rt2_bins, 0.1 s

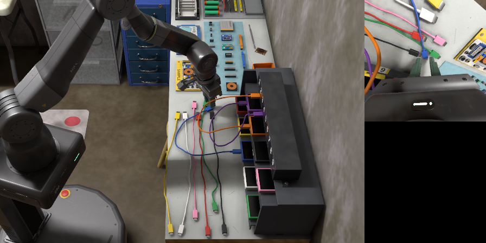R 519 411 44, 11 13 -98, -75 66 0, 22. Camera 757 -610 1158, -21 62 -76, 95 32 0

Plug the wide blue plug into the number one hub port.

0 131 132 127 125 131 130 197
